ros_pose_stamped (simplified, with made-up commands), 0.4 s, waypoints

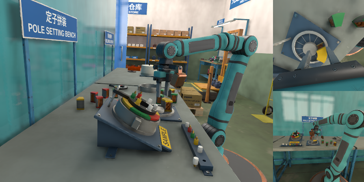R 343 282 91, 0 0 -100, -46 -89 0, 51. Base. Camera 139 1194 321, 35 -91 -23, -93 -37 6
pose: {position: {x: 0.3426, y: 0.2825, z: 0.0906}, orientation: {x: -0.972, y: 0.237, z: 0.000, w: 0.002}}
gripper: {position: 0.0506}
base: {forward: 0.0000, left: 0.0000, turn_left: 0.000}

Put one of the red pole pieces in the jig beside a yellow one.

pose: {position: {x: 0.4966, y: 0.3081, z: 0.0996}, orientation: {x: -0.916, y: 0.401, z: 0.000, w: 0.000}}
base: {forward: 0.0001, left: 0.0000, turn_left: 0.000}
